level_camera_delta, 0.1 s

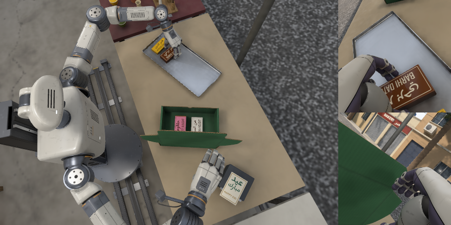R 98 745 67, 26 83 49, 38 -56 74, 64, tips 15 7 124, 21 86 126, 4 87 125, -12 87 122, -27 89 109. L -32 1006 708, -10 99 -10, -69 0 72, 62, tips 15 -8 125, 24 -86 126, 7 -84 126, -10 -40 66, -21 -39 60. Base. Camera 1029, -4 95 32, 100 4 0

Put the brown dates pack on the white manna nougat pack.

R500500500500500500501t500500500i500500500m500500500r500501500l499500500 L500500500500500500493t500496500i500503500m500505500r500500500l500500500 B500500500
